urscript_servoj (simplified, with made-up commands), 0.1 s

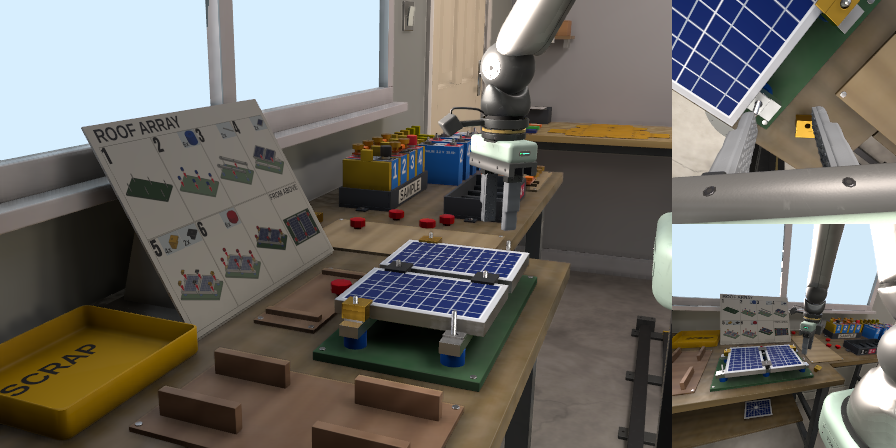R joints 41 20 -52 138 31 33 108, 49 -332 924, 0 -1 -100, -72 -69 0, 46. Torso joints 533. Base. Camera 1119 -126 1197, -88 -39 -26, -40 91 -1
servoj([0.7227, 0.3547, -0.9083, 2.4072, 0.5393, 0.5715, 1.8868])
rq_move(147)
set_torso([0.533])
set_base([0.000, 0.000, 0.0000])

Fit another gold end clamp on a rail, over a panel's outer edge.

servoj([0.8891, 0.4024, -0.8553, 2.4469, 0.6433, 0.5120, 1.7651])
